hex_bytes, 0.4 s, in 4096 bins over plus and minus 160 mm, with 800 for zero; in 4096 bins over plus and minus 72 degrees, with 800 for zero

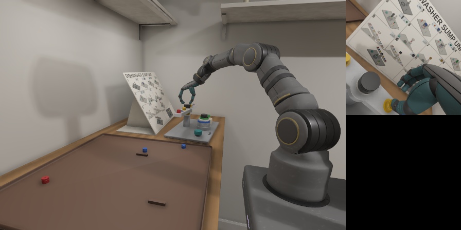R 75 158 958, 0 100 1, -93 0 37, 25, tips 13 22 103, 21 59 105, 6 59 105. Base. Camera 283, 1 23 97, 100 -3 0

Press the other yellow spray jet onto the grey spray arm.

82080F7FC7FE7FD800A277FF7F280B800800800800800800800800800
